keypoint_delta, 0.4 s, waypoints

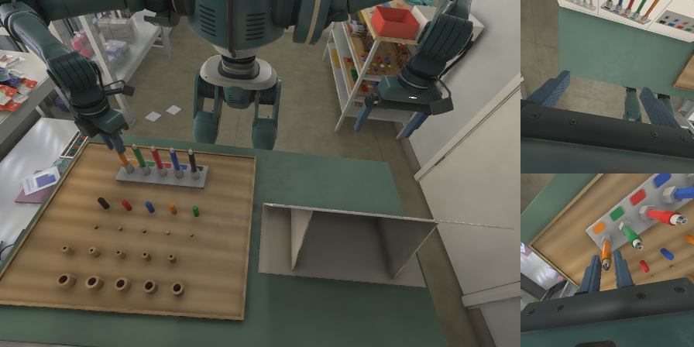R -330 495 427, -1 100 1, 90 1 -44, 21. L 327 377 429, 0 100 0, -100 0 6, 110. Base. Camera 1420, 7 80 59, 100 -9 0

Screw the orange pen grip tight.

R500499500499501468502500534 L500500500 B500500500
